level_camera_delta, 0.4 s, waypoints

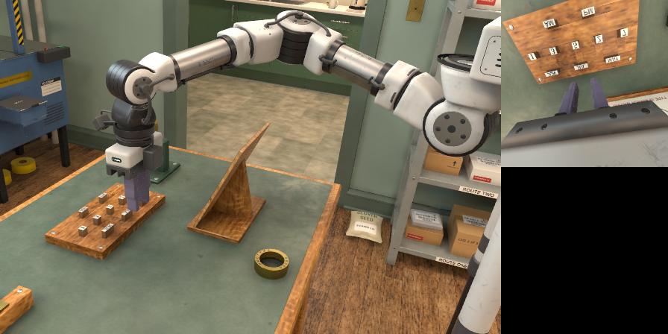R -176 432 704, 1 100 0, 34 0 94, 24. Base. Camera 497, 3 44 90, 100 -8 0

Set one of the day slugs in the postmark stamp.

R427504456500500500500 B500500500
